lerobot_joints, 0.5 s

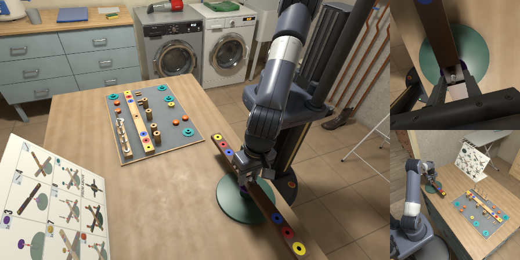R joints -47 50 70 0 59 -47, 423 394 83, -1 0 -100, 100 6 -1, 36. Torso joints 533. Base. Camera 718 700 636, -27 -69 -67, -94 34 2
{"j1.pos": -47.1, "j2.pos": 50.2, "j3.pos": 70.4, "j4.pos": 0.5, "j5.pos": 59.4, "j6.pos": -46.6, "grip.pos": 32, "t1.pos": 533.0, "forward.pos": 0.0, "left.pos": 0.0, "turn_left.pos": 0.0}

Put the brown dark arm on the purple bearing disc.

{"j1.pos": -47.1, "j2.pos": 50.3, "j3.pos": 70.4, "j4.pos": 0.4, "j5.pos": 59.4, "j6.pos": -46.5, "grip.pos": 43, "t1.pos": 533.0, "forward.pos": 0.1, "left.pos": -0.2, "turn_left.pos": 0.0}
